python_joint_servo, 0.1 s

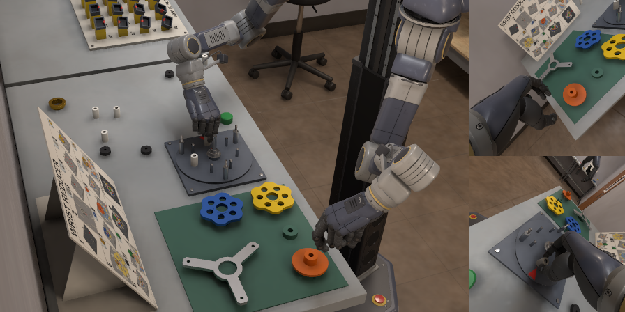R joints 90 35 -96 106 69 -83 -67, 353 -192 41, 2 0 -100, 17 99 0, 6, tips 16 31 124, 16 59 126, 7 45 62, -10 43 56, -22 42 51. L joints 20 28 23 99 27 -113 -62, 441 347 133, 0 0 -100, -82 57 0, 41, tips 15 -19 124, 23 -75 125, 7 -75 126, -10 -40 66, -22 -39 60. Torso joints 660. Base. Camera 1252 922 1125, -52 -58 -63, -76 64 4
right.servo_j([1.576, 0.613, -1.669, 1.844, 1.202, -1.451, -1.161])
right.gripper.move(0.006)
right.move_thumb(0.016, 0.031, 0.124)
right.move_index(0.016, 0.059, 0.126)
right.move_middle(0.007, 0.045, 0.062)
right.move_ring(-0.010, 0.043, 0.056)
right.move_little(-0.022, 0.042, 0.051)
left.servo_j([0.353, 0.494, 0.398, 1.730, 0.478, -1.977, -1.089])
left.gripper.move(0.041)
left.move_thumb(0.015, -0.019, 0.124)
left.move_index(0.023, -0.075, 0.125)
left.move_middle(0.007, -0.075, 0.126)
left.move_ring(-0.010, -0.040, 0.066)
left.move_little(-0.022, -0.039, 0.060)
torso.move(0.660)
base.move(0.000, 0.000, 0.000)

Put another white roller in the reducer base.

right.servo_j([1.574, 0.615, -1.666, 1.844, 1.205, -1.452, -1.161])
right.gripper.move(0.007)
right.move_thumb(0.016, 0.030, 0.124)
right.move_index(0.016, 0.061, 0.126)
right.move_ring(-0.010, 0.043, 0.055)
left.gripper.move(0.040)
left.move_middle(0.007, -0.074, 0.126)
left.move_ring(-0.010, -0.040, 0.065)
left.move_little(-0.021, -0.039, 0.059)
